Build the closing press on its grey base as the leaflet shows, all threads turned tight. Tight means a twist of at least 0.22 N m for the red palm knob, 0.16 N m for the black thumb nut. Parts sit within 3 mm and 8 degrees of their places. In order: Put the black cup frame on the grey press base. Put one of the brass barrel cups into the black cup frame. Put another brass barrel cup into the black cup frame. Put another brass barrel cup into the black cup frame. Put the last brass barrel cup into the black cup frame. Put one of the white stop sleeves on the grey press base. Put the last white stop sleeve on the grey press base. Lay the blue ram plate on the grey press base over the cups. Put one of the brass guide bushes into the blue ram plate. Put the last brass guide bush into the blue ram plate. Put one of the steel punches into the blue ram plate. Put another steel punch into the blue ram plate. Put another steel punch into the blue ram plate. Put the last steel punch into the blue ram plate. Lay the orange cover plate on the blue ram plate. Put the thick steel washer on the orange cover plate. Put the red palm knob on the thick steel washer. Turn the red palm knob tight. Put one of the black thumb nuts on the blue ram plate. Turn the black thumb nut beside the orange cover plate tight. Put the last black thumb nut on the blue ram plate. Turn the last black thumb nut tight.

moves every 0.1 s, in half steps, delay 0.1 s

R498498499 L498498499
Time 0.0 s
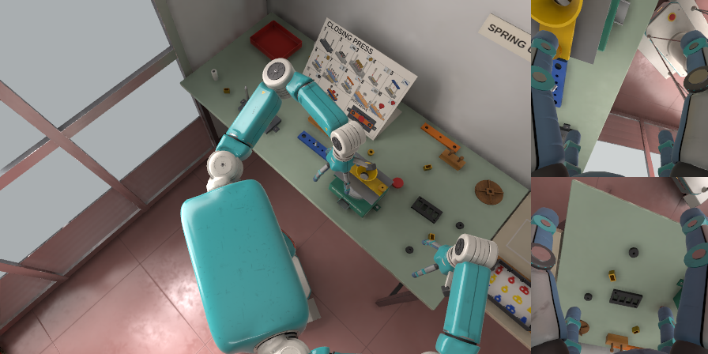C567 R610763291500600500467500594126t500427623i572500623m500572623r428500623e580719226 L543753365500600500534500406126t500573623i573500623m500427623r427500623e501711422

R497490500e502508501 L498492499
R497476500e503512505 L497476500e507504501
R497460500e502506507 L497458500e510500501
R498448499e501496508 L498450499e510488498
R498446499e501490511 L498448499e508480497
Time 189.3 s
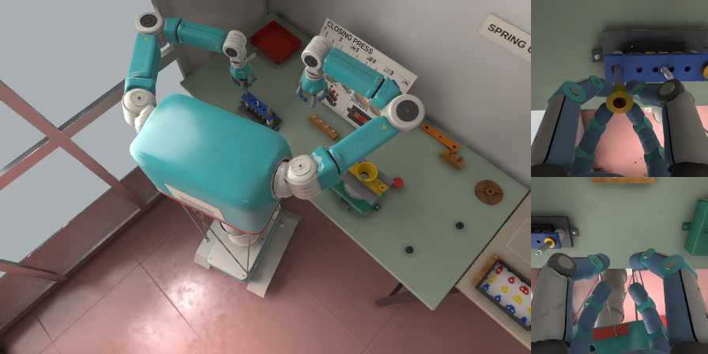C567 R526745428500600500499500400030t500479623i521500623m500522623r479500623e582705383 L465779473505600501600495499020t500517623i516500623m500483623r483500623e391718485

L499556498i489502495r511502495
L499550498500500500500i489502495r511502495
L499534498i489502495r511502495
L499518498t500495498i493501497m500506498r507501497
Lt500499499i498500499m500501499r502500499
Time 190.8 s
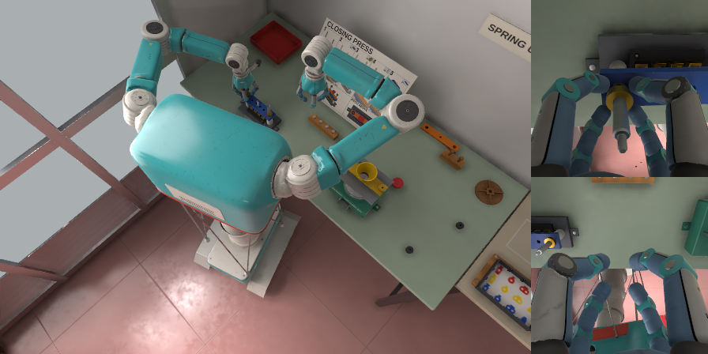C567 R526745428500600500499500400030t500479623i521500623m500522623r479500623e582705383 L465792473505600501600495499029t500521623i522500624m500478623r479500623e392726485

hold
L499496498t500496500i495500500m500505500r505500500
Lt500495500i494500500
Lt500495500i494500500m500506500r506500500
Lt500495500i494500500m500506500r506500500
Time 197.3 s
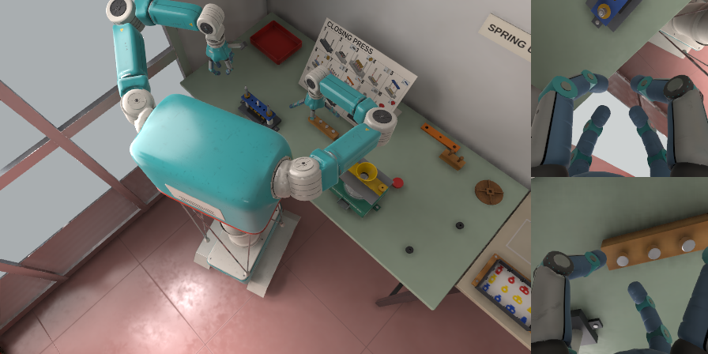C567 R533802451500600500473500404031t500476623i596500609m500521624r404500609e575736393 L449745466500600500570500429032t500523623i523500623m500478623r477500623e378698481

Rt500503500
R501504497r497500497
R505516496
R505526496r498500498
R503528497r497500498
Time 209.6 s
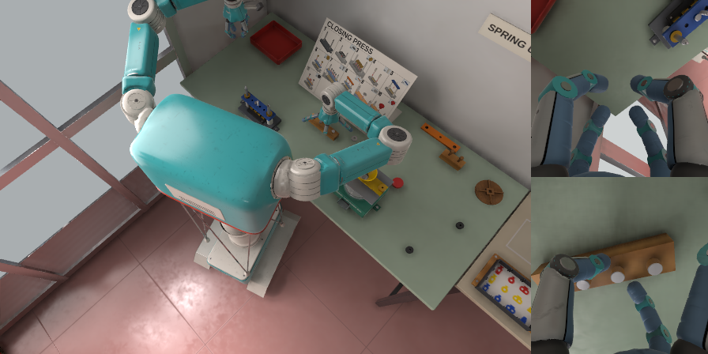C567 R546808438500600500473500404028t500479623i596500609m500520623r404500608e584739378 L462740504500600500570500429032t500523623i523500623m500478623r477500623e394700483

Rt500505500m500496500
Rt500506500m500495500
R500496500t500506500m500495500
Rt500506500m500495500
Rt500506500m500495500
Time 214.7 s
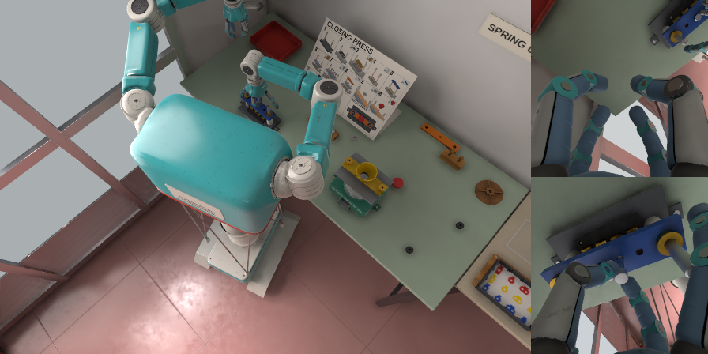C567 R478789459502600497460498409008t500490623i577500621m500512623r422500620e536733419 L462740504500600500570500429032t500523623i523500623m500478623r477500623e394699482

R499506498
R500506500
hold
hold
R499498498
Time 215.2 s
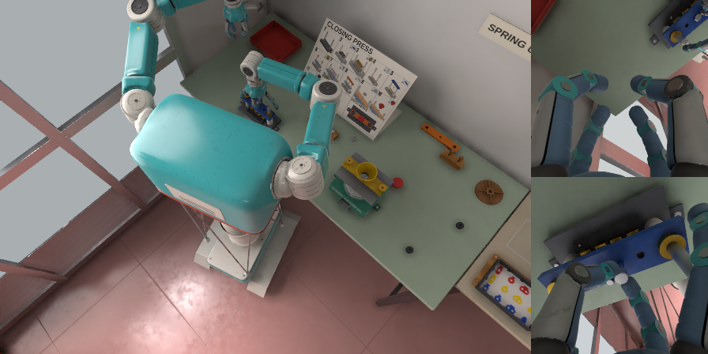C567 R478791459502600497460498409008t500490623i577500621m500512623r422500620e536733419 L462740504500600500570500429032t500523623i523500623m500478623r477500623e394699482

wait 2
R499504498
R501512497501500502500
R501516497
R501514497499500503500t500505498m500494497
R499508498t500502499m500498499
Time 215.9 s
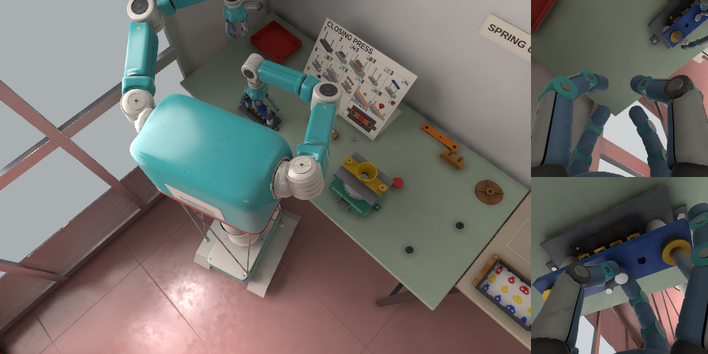C567 R478794459501600497460498409008t500490623i577500621m500512623r422500620e536735419 L462740504500600500570500429032t500523623i523500623m500478623r477500623e394699482

Rt500499500m500501500
Rt500498500m500502500
Rt500496500m500503500
Rt500495500m500504500
Rt500491500i509500495m500505500r492500495
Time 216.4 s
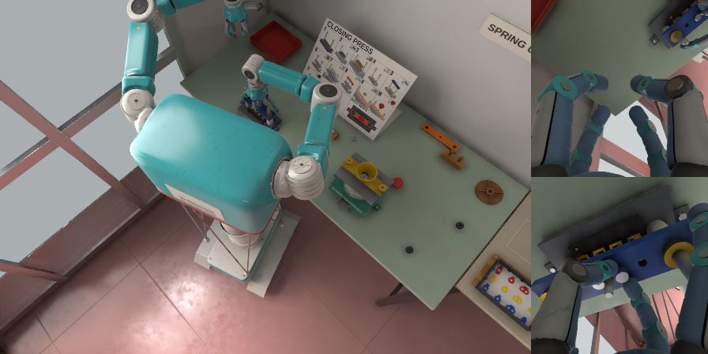C567 R478795458501600497460497409014t500488623i577500621m500515623r422500620e536736419 L462740504500600500570500429032t500523623i523500623m500478623r477500623e394699482

Rt500492500i511500494r487500492
Rt500493500i514500491r487500492
Ri511500492m500501500r492500495
R499492498i508500494r494500496
R500470500r495500496
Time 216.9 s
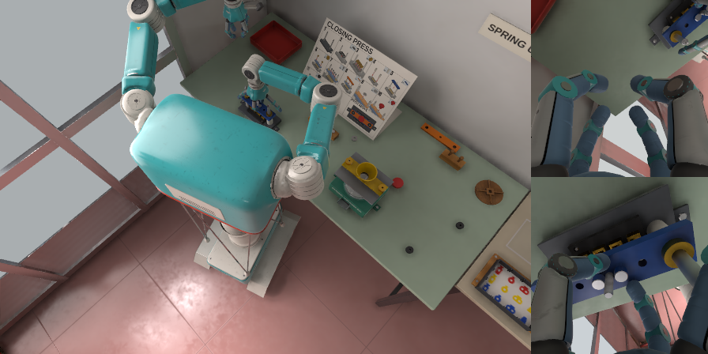C567 R478795458501600497460497409027t500478623i593500611m500519624r407500612e536736419 L462740504500600500570500429032t500523623i523500623m500478623r477500623e394699482

R498450501t500502500i503500498
R498460501t500503500
Rr498500498
hold
Rt500501500
R499490498
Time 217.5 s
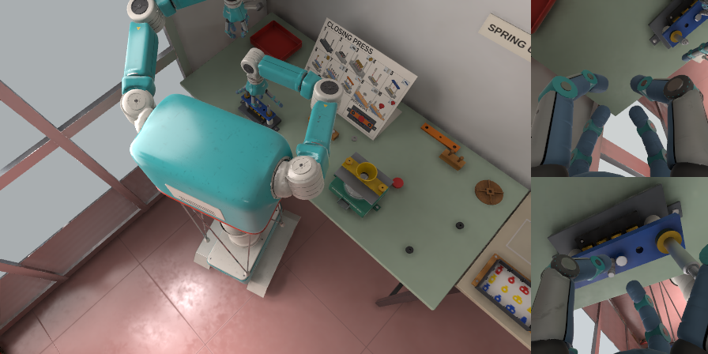C567 R478788459501600497460497409025t500481623i596500609m500519624r406500610e537732419 L462740504500600500570500429032t500523623i523500623m500478623r477500623e394699482

R501456497
R507424497t500499500m500501500
R533440496502498499500
R564478495502496499500
R587508493500494500500t500499500e572504469
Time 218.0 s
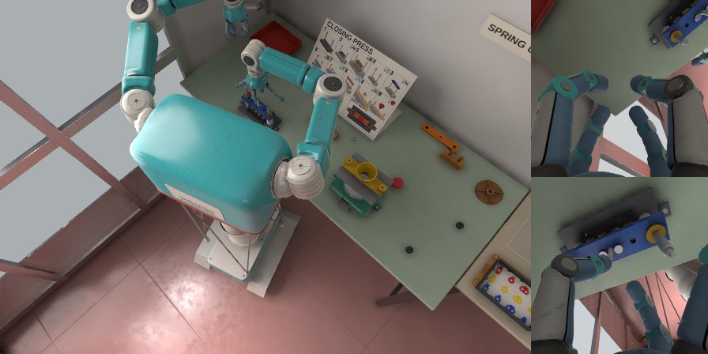C567 R481777459501600498460498408025t500481623i596500609m500519624r406500610e540727419 L462740504500600500570500429032t500523623i523500623m500478623r477500623e394699482

R596522494501494502500e577506462
R597526491501494502500
R597526486502494499500
R596528480502494499500
R594528475502494499500
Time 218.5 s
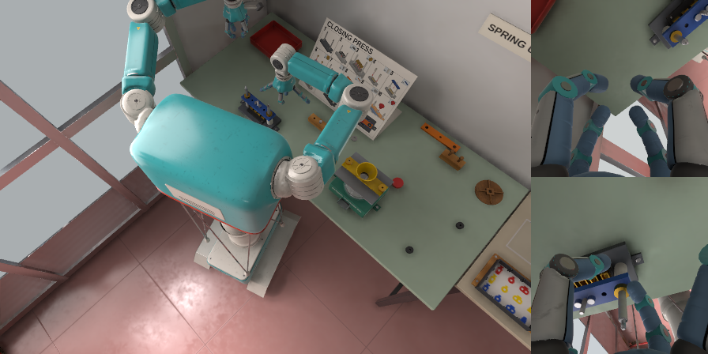C567 R506783457501600498465499406027t500480623i596500609m500520624r406500610e559729409 L462740504500600500570500429032t500523623i523500623m500478623r477500623e393699483

R592528467500494500500
R591528463501494502500
R591528458503494501500
R585530459502494499500
R559546471
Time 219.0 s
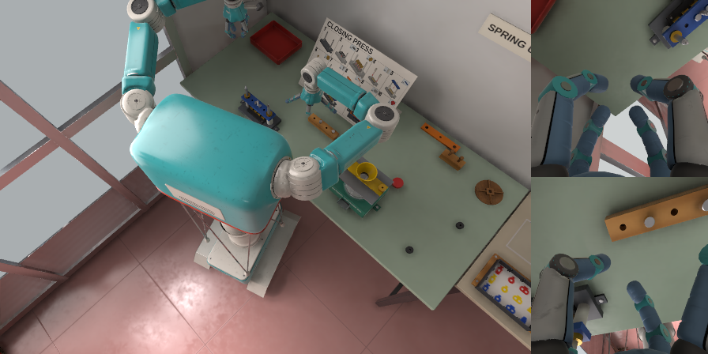C567 R534792447500600500471500404027t500480623i596500609m500520624r406500610e579733388 L462740504500600500570500429032t500523623i523500623m500478623r477500623e393699482

R531558486500496500500
R511540495500498500500
R503512497
R499498498
hold
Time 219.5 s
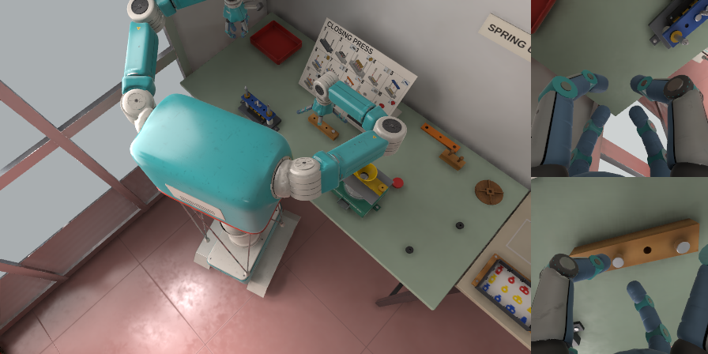C567 R540802444500600500473500404027t500480623i596500609m500520624r406500610e580737385 L462740504500600500570500429032t500523623i523500623m500478623r477500623e393699482

R497500499
R497510499
R499522498
R502528499
R501526497
